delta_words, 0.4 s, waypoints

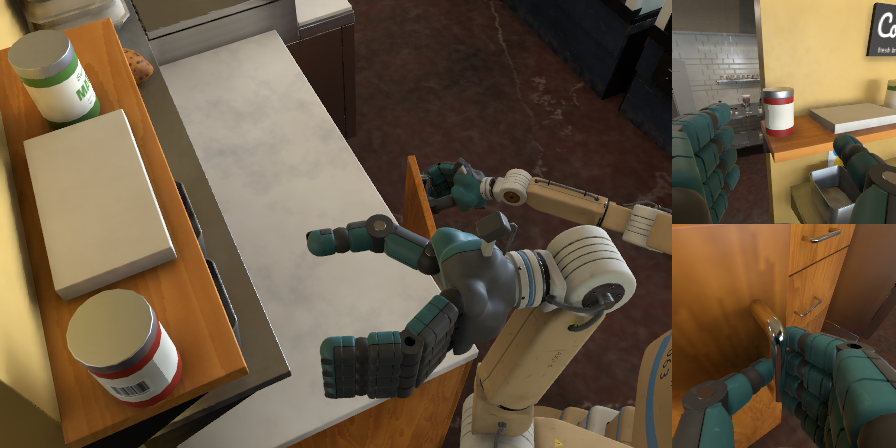R 206 1415 1088, -78 50 37, 42 -2 91, 5, tips 0 -23 179, 43 7 183, 14 7 183, -14 7 183, -43 7 183. L -22 566 295, -99 -2 -13, -13 1 99, 120, tips 0 74 180, 43 -72 184, 14 -72 184, -14 -72 184, -43 -72 184. Camera 2164, -3 82 57, 100 4 0

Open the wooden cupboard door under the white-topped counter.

R right 90 near 10 tipnear 1 cw 9 tipleft 1 close 5t500520493i500491496m500491496r500490496l500491496 L near 1 tipaway 0 close 1t500501500i500500500m500500500r500500500l500500500
